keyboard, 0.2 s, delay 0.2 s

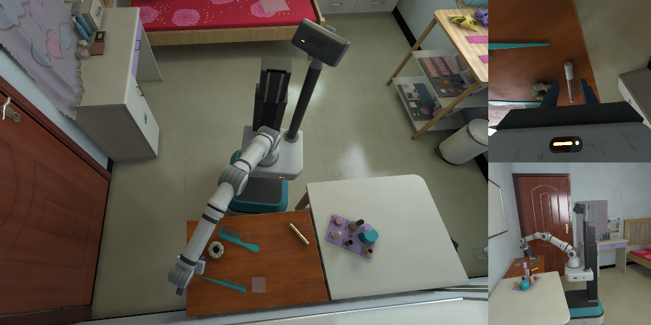R -178 1153 111, 7 94 33, -98 0 21, 41. Base. Camera 1194, 2 90 44, 100 -2 0

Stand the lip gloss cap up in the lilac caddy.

> f7 w2
